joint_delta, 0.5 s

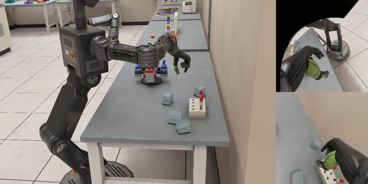R joints 102 82 -100 123 63 -67 54, 446 -352 1031, 1 0 -100, 99 -12 1, 20, tips 15 22 124, 15 72 125, 6 43 74, -10 40 66, -22 40 59. L joints 88 67 -81 86 125 -109 -105, 386 359 1045, 0 0 -100, 67 74 0, 55, tips 15 -12 124, 24 -81 125, 6 -82 126, -10 -40 66, -22 -39 59. Torso joints 452. Base. Camera -639 -1641 1606, 48 79 -38, 84 -54 -5

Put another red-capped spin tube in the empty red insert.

R511661505351691593087499t500500500i500500500m500500500r500500500l500500500 L501498500498500498501501t499501500i500499500m500499500r500500500l500500500 T499 B500500500
